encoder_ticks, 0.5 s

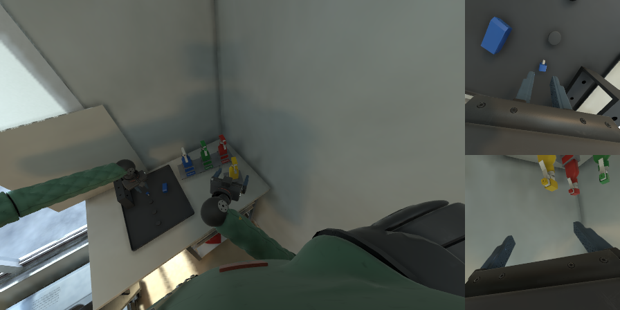R joints -7 13 -43 140 -63 -96 54, 491 -130 348, 78 -52 -36, 56 83 0, 110. L joints 63 52 -98 92 70 -62 73, 730 357 69, 1 -1 -100, -45 90 -1, 30. Torso joints 944. Base. Camera 136 -18 900, 63 -19 -75, -29 -96 0
1973,2196,1555,3639,1334,957,2664,110,2770,2636,932,3091,2848,1346,2874,30,944,0,0,2048

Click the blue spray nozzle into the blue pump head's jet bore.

1974,2196,1555,3639,1334,957,2664,110,2749,2617,932,3059,2840,1357,2882,30,944,0,0,2048
